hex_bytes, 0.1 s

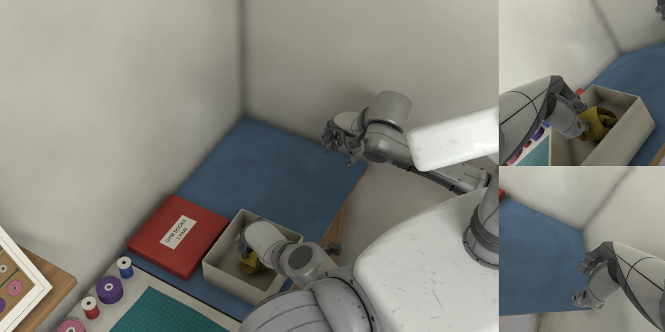R 203 1036 1003, 0 100 0, -56 0 83, 44, tips 14 21 134, 24 80 135, 6 81 135, -11 81 131. L 0 1063 752, -24 93 29, 58 38 -72, 6, tips 15 -31 134, 25 -53 135, 9 -55 137, -11 -52 131. Base. Camera 1132, -1 73 68, 100 1 0

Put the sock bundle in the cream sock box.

80080080080080080094780080080080080080080080080080080080080184F8247D98057F4FFF800800800800800800800800800800800800800800800
